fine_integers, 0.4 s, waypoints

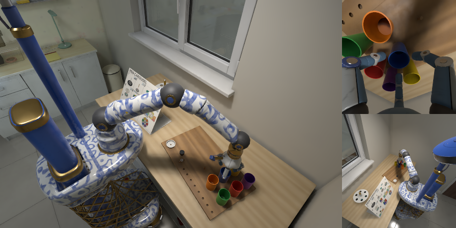R 432 -452 848, 1 1 -100, 94 35 1, 63, tips 0 -40 141, 34 20 141, -34 20 141. Base. Camera -59 -617 1675, 45 55 -70, 78 -63 0
43197,-45199,84785,17863,25798,161,6329,0,-3962,14146,3433,1968,14120,-3438,1993,14112,0,0,0

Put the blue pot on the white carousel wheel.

43184,-45173,82092,17884,25825,32,6311,0,-3873,14049,3276,1909,13969,-3282,1894,13966,-1,-8,-2
